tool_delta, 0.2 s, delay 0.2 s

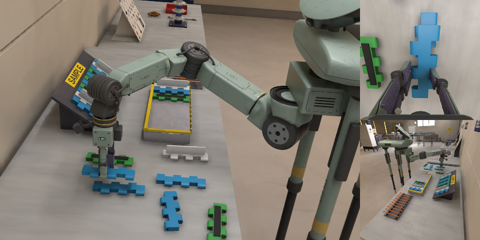R -165 700 1003, -1 100 0, -1 0 -100, 37. Base. Camera 769, 3 47 88, 100 -7 0

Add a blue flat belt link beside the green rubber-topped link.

R540386486500501500490 B500500500
